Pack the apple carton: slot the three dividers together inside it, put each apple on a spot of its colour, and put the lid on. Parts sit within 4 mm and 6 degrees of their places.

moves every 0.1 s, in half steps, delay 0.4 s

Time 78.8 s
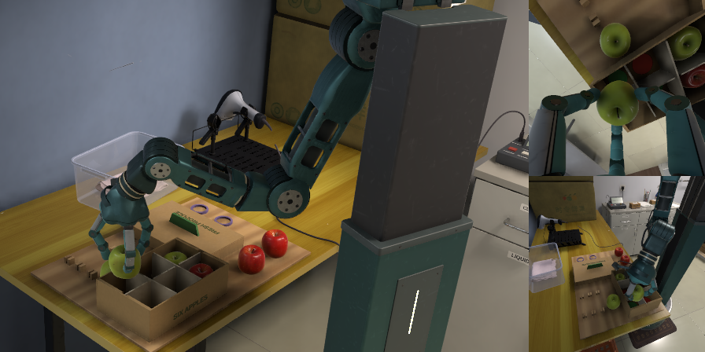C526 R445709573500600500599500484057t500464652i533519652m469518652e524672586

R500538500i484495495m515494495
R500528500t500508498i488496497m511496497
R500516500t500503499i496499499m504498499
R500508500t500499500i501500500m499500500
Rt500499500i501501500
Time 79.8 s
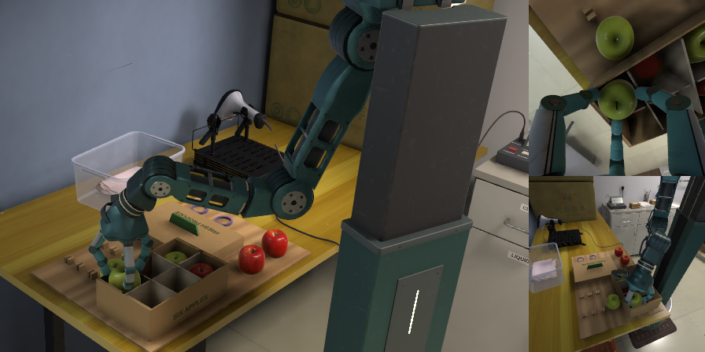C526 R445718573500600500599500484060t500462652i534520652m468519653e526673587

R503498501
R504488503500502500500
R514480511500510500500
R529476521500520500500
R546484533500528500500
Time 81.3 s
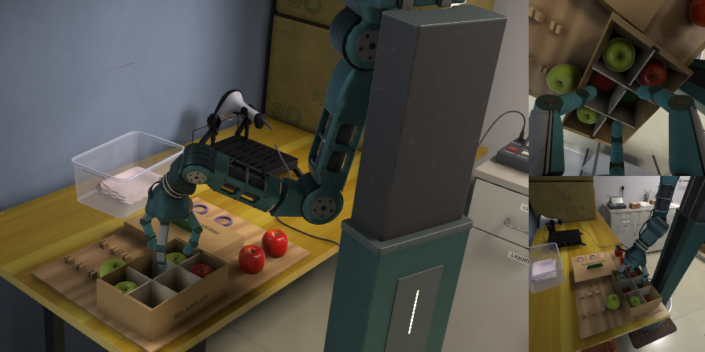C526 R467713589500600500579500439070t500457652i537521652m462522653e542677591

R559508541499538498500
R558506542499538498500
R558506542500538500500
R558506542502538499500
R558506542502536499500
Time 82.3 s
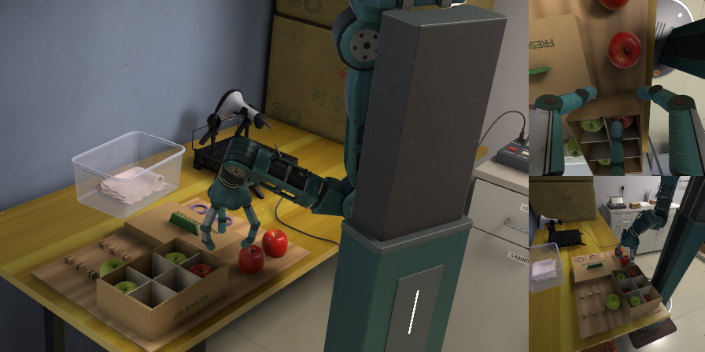C526 R497715610499600500523500403070t500457652i537521652m462522653e564677594

R526504520502518499500
R513502511500510500500
R505502504
hold
hold
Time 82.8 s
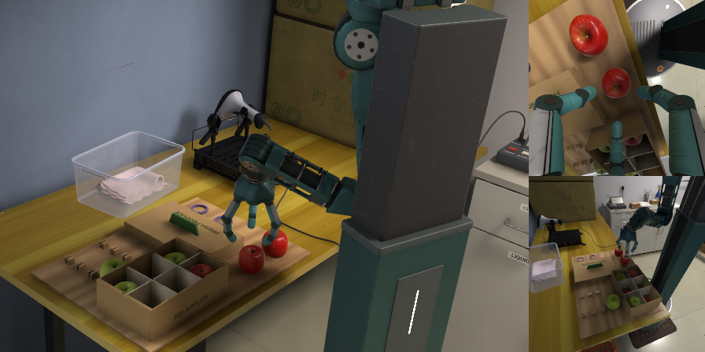C526 R510716620500600500494500400070t500457652i537521652m462522653e572675590

R500510500
R500520500
R502536499
R502548499
R504554498
R502552499
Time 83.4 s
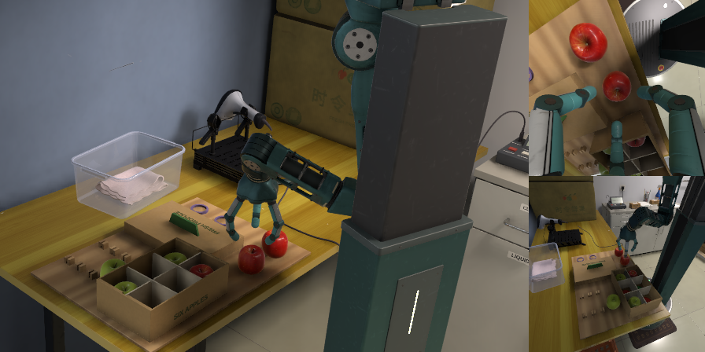C526 R511716620500600500492500400070t500457652i537521652m462522653e573675590

R500540500
R500526500t500502500i498499500m503499500
R500514500t500504500i496498500m504497500
R500508500t500504500
Rt500504500i496498500m505497500
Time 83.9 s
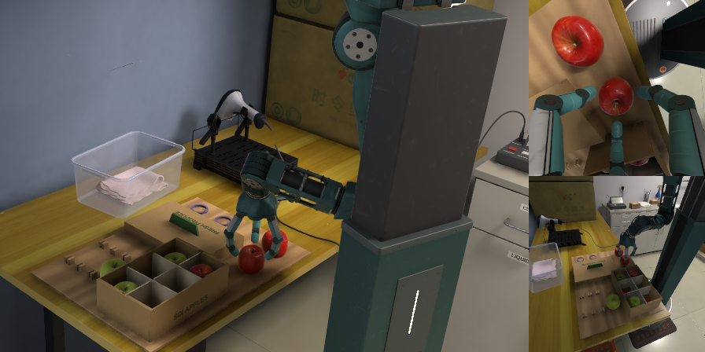C526 R511728620500600500492500400070t500457652i537521652m462522653e575675590

Rt500504500i496498500m505497500
Rt500504500i496498500
Rt500499500i496498500m500500499
Rt500502499i497498499m504498498
Rt500507499i492495498m510494497
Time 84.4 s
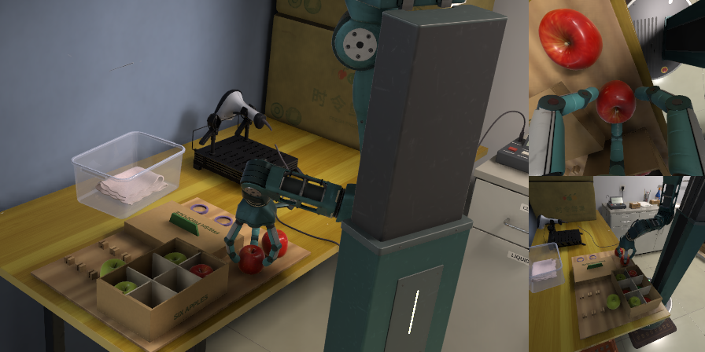C526 R511730620500600500492500400061t500461652i534519652m466519653e575675590

Rt500512497i487493495m516491495
hold
Rt500511497i487493496
R500492500
R500478500
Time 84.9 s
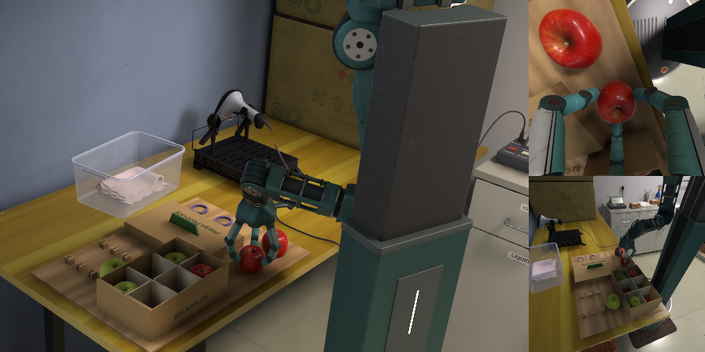C526 R511730620500600500492500400056t500463652i531518652m468518652e575675590

R497454499500498500500
R495432494500496500500
R486416485500488500500
R477414473500480500500
R466430461500472500500
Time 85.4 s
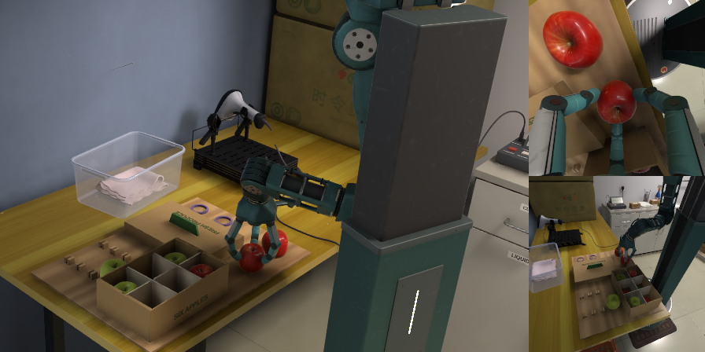C526 R512727620500600500493500400055t500463652i530517652m469518652e575675590

R460454453499466498500
R456478449499462498500
R453494448500462500500
R455502447500462500500
R456504449500462500500
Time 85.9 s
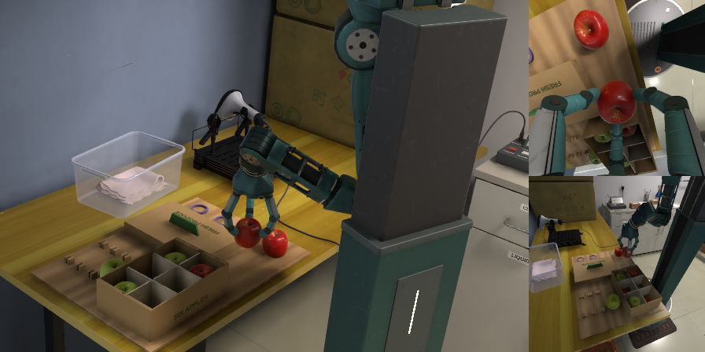C526 R507709615499600500506500400055t500463652i530517652m469518652e570676593

R456506449498462501500
R455506447498462501500
R455506447498460501500
R453504448498462501500
R455506447500462500500
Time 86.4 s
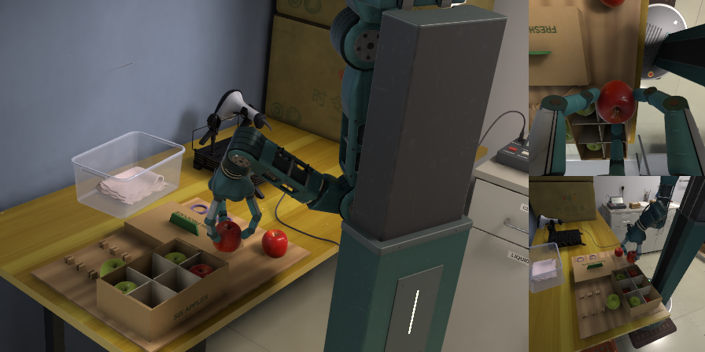C526 R496706601500600501539501408055t500463652i530517652m469518652e561677595

R455504447500462500500
R456504449498462501500
R456504449498462501500
R456506449498462501500
R455506447498462501500m514491496
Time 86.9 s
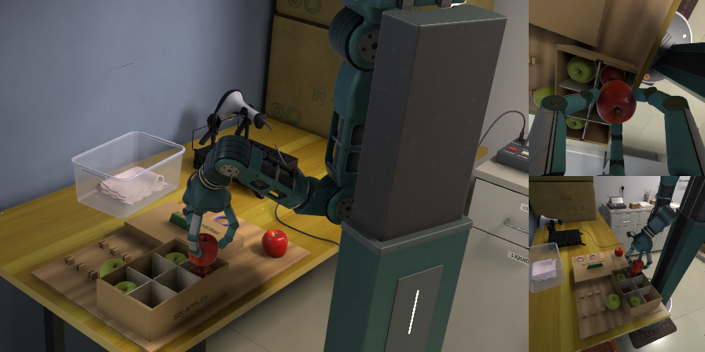C526 R484707588501600500568500426055t500463652i530517652m469518652e552678594

R455504447498462501500
R456504449501462502500m514491496
R457504452501464502500m514491496
R462504457498468501500m514491496
R473504469498478501500m514490496
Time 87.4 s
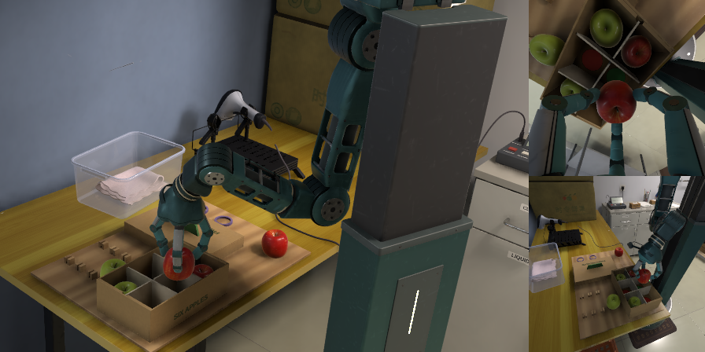C526 R471708573501600500590499456055t500463652i530517652m469518652e542677589

R484502481498486501500m514490496
R494502492m514490495
Rm514490495
R500502500500500500500m513490495
Rm513490495
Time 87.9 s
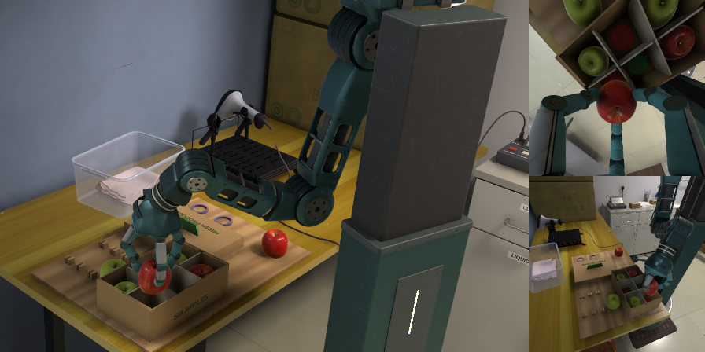C526 R462708563500600500598500481055t500463652i530517652m469518653e535675586

Rm513490495
R502510499m513490495
R504518498m513490495
R505532497m513490495
R504542498m513490495
R502540499m513490495
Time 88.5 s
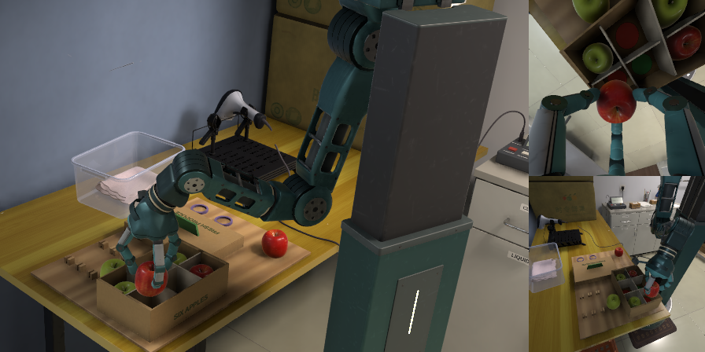C526 R461709562500600500599500484055t500463652i530517652m469518653e535675585

R500528500t500508498i490495497m510492497
R500516500t500503499i497498499m503497499
R500508500t500499500i501500500m499500500
Rt500499500i501501500
Rt500498500i502501500m499501500
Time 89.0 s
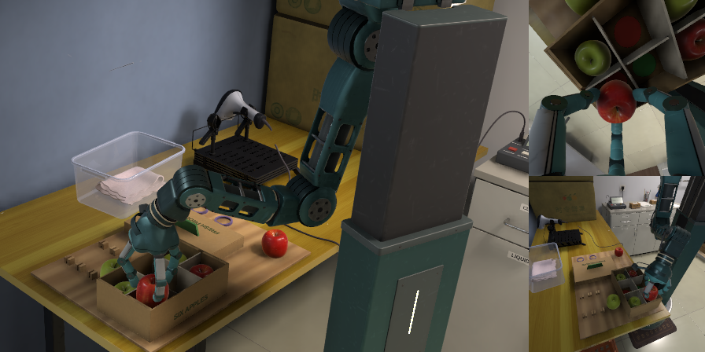C526 R462717561500600500599500484055t500463652i530518652m469518653e537676586

R500502500t500496500i504502500m496502500
Rt500495500i506503500m494503500
hold
hold
R497494504
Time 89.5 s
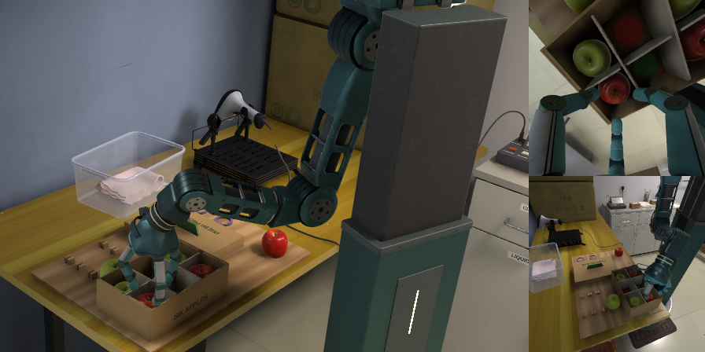C526 R462718561500600500599500484060t500461652i533519652m467519653e537676586

R494484510500502500500
R478478527500510500500
R463480546500518500500
R445490569500526500500
R435502583500530500500
